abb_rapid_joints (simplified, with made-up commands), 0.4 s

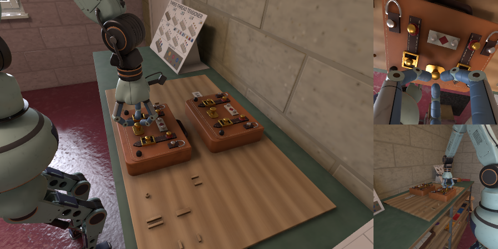R joints 49 17 121 10 37 69, 253 -308 99, 0 0 -100, -59 -81 0, 20, tips 0 -17 132, 16 9 132, -16 9 133. Torso joints 279. Base. Camera 22 -775 503, 52 57 -63, 75 -66 3
MoveAbsJ [49.4,17.3,121.0,9.9,36.8,68.8], v10, fine, tool0;
g_MoveTo 19.9;
Set_thumb [0.0,-17.4,132.4];
Set_index [15.9,9.1,132.2];
Set_middle [-15.8,9.1,132.5];
Set_torso [278.6];
Set_base [0.0,0.0,0.0];

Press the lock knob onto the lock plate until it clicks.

MoveAbsJ [49.4,17.5,121.1,10.0,36.5,68.7], v10, fine, tool0;
g_MoveTo 7.0;
Set_thumb [0.0,-11.5,132.4];
Set_index [9.5,5.8,132.3];
Set_middle [-9.4,4.8,132.6];
Set_base [-0.1,-0.1,0.0];
